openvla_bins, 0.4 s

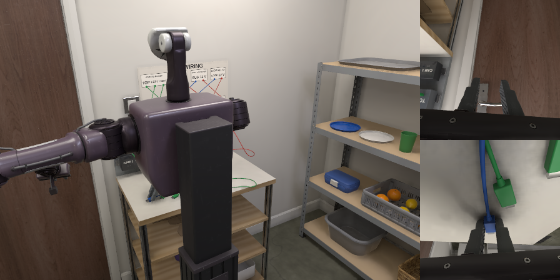R -283 277 1442, -36 93 -4, 71 25 -66, 16. L -622 155 1238, -20 34 92, -96 13 -26, 31. Base. Camera 792, -2 -93 -36

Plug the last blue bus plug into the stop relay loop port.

129 122 126 128 128 128 0 128 128 128 128 128 128 71 128 128 128
